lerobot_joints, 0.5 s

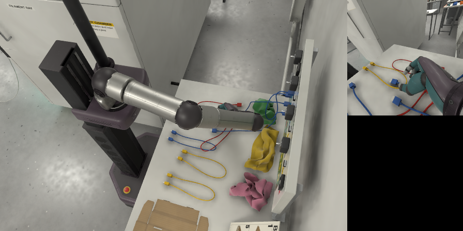R joints 11 92 41 55 -10 84 -76, 447 155 46, -68 -19 -71, -26 96 0, 16, tips 15 25 124, 15 69 126, 7 44 74, -10 41 66, -22 39 60. Torso joints 807. Base. Camera 635 -531 1276, -27 45 -85, 94 30 -14
{"j1.pos": 10.5, "j2.pos": 92.2, "j3.pos": 41.0, "j4.pos": 55.3, "j5.pos": -9.9, "j6.pos": 84.0, "j7.pos": -76.4, "grip.pos": 17, "thumb_x.pos": 14.6, "thumb_y.pos": 24.7, "thumb_z.pos": 124.4, "index_x.pos": 14.9, "index_y.pos": 68.5, "index_z.pos": 125.7, "middle_x.pos": 6.6, "middle_y.pos": 43.7, "middle_z.pos": 73.7, "ring_x.pos": -10.0, "ring_y.pos": 40.7, "ring_z.pos": 65.7, "little_x.pos": -21.6, "little_y.pos": 39.2, "little_z.pos": 59.6, "t1.pos": 807.0, "forward.pos": 0.0, "left.pos": 0.0, "turn_left.pos": 0.0}

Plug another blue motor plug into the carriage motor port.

{"j1.pos": 12.4, "j2.pos": 92.2, "j3.pos": 39.9, "j4.pos": 63.5, "j5.pos": -10.7, "j6.pos": 76.9, "j7.pos": -76.8, "grip.pos": 19, "thumb_x.pos": 14.7, "thumb_y.pos": 23.3, "thumb_z.pos": 124.9, "index_x.pos": 14.3, "index_y.pos": 70.1, "index_z.pos": 125.7, "middle_x.pos": 6.5, "middle_y.pos": 43.7, "middle_z.pos": 73.8, "ring_x.pos": -10.0, "ring_y.pos": 40.6, "ring_z.pos": 64.9, "little_x.pos": -21.7, "little_y.pos": 39.2, "little_z.pos": 59.2, "t1.pos": 807.0, "forward.pos": 0.0, "left.pos": 0.0, "turn_left.pos": 0.0}
